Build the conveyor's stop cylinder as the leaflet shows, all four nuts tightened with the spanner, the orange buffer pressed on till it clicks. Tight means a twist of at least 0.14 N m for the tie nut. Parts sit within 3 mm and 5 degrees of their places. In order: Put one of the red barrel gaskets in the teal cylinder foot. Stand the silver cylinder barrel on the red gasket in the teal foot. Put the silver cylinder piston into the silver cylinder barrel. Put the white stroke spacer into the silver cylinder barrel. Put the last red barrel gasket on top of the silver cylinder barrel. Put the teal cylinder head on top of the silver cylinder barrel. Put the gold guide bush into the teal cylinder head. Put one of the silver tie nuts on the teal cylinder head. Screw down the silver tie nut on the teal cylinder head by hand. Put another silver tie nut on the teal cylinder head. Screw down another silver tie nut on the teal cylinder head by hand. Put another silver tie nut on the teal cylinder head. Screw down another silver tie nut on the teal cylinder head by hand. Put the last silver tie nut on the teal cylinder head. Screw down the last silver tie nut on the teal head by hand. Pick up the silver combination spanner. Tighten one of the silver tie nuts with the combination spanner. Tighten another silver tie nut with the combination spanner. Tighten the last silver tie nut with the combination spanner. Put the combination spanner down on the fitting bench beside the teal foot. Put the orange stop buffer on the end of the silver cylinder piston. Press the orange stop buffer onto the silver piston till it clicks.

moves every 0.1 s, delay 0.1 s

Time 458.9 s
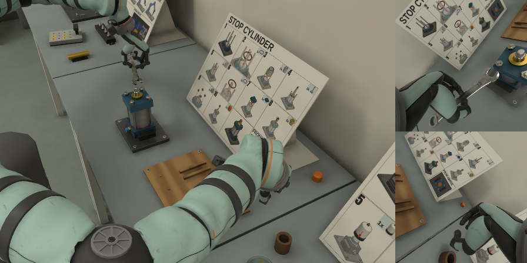C540 R536646371500600500568500573006t515526591i515553592m506536562e475588298 L453639488470594484410467473002t515472591i515452592m505463553e374589514

hold
L499500498499499500500
L500502497497499499500
L500503496497499499500
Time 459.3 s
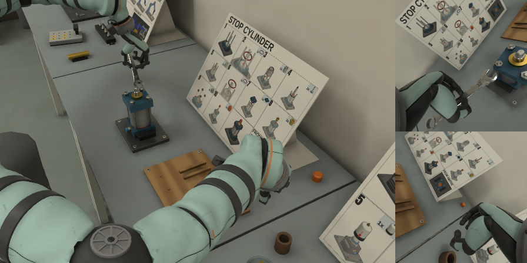C540 R536647371500600500568500573006t515526591i515553592m506536562e475588298 L453639488471594483410467473002t516472591i515452592m505463553e374590514

L500502496497499499500
L500501496
L500500497
L501500497
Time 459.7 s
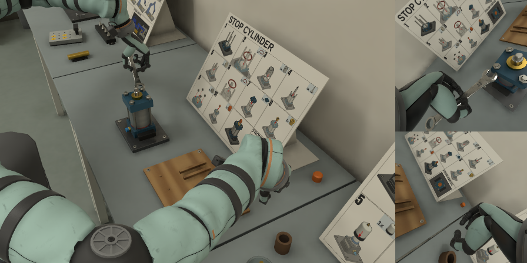C540 R536646371500600500568500573006t515526591i515553592m506536562e475588298 L454641486472594479410467473002t516472591i515452592m505463553e374591514

L501500497
L500501497
L500502497t499495498i501506497
L499502498t499498500i501504498
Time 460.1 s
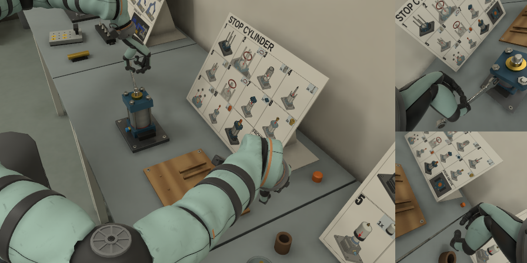C540 R536646371500600500568500573006t515526591i515553592m506536562e475588298 L454642485472594479410467473000t516466588i516456591m505463553e375592514

L499498500t498502503i500501501m500501509
Lt499499502i500501501
Lt499498502m500500508
Lt500496501
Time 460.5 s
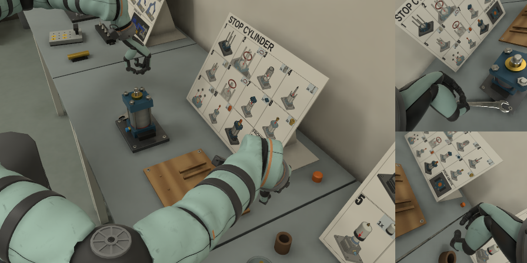C540 R536646371500600500568500573006t515526591i515553592m506536562e475588298 L454642485472594479410467473000t515467590i516456592m505464561e375592514

Lt500500499i500502499
Lt501498498i501504498m500500499
L499500500500501499500t500500498i500502498m500500499
L498502500500502499500t500505500i500494499
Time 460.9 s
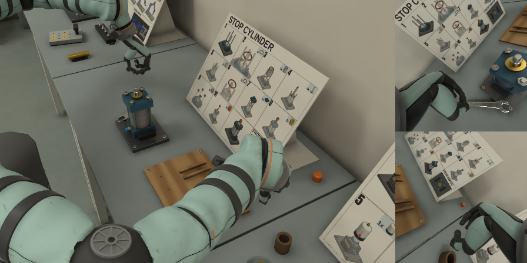C540 R536647371500600500568500573006t515526591i515553592m506536562e475588298 L454642485472594480409467474000t515466590i516457591m506463561e375592514

L497505499500505498500t499510501i498488500m500500501
L497507499501508496500t499511502i498487500
L497511499501510494500
L496515499501513493500t500504500
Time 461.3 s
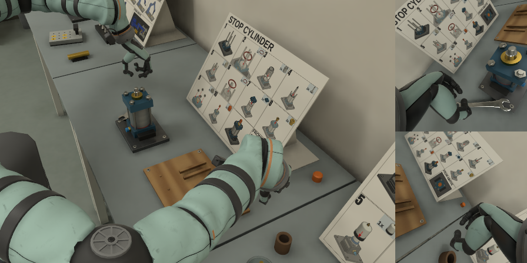C540 R536647371500600500568500573006t515526591i515553592m506536562e475588298 L454647485476596484404474486011t514477591i514444591m506464562e372595514

L496517499501515493500
L495518499501515492500
L495518499500515492500
L495518500500516492500
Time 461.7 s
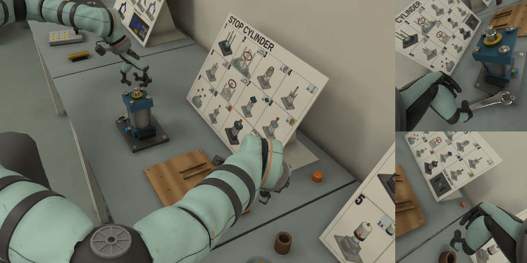C540 R536646371500600500568500573006t515526591i515553592m506536562e475588298 L452656485484598490402485509012t514478591i514443591m506463562e367602514

L496517500501515492500
L496517499501514493500
L496515499501513494500
L497511499500511494500
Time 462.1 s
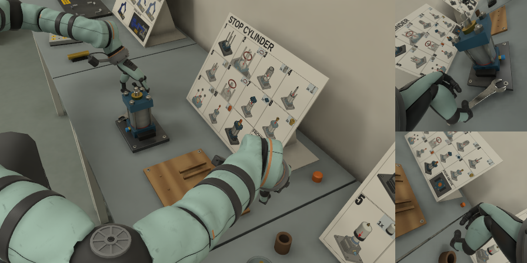C540 R536646371500600500568500573006t515526591i515553592m506536562e475588298 L451664485493600494405495530012t514478591i514443591m506463562e362608513

L497507499500507496500
L498504500500504498500
L499502500500503499500
hold
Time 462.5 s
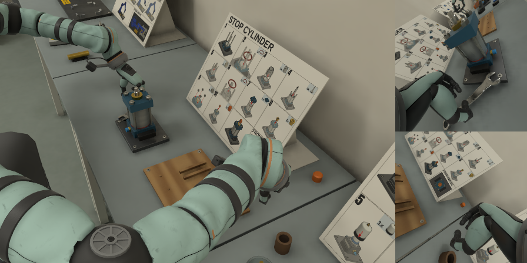C540 R536646371500600500568500573006t515526591i515553592m506536562e475588298 L451666485496600494407498536012t514478591i514443591m506463562e361610512

hold
L499503499
L499508499
L499510500
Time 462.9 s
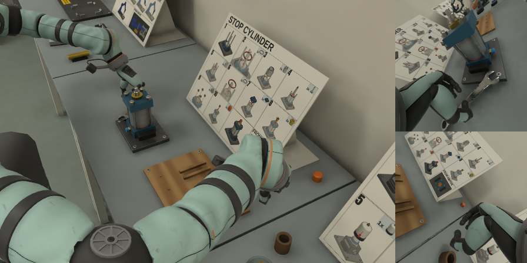C540 R536646371500600500568500573006t515526591i515553592m506536562e475588298 L451668485496600494407498536012t514478591i514443591m506463562e361611512

L498510500
L499508500
L499505500
hold
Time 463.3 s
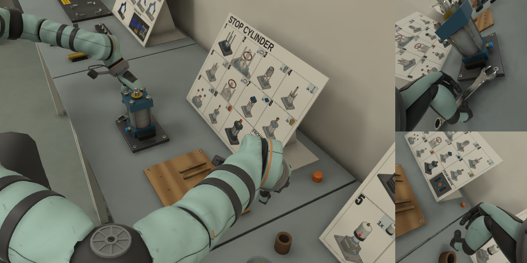C540 R536646371500600500568500573006t515526591i515553592m506536562e475588298 L451672485496600494407498536012t514478591i514443591m506463562e361613511

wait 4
L500499500
hold
hold
L499498500
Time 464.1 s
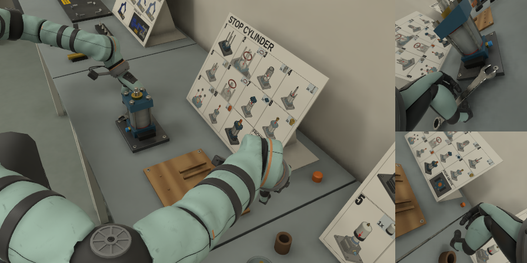C540 R536646371500600500568500573006t515526591i515553592m506536562e475588298 L451672485496600494407498536012t514477591i514443591m506463562e361614511

hold
Lt500497500i500502501
Lt500495500i500504501
Li500505500
Li501506500
Li501506500
Lt500499500i500505500
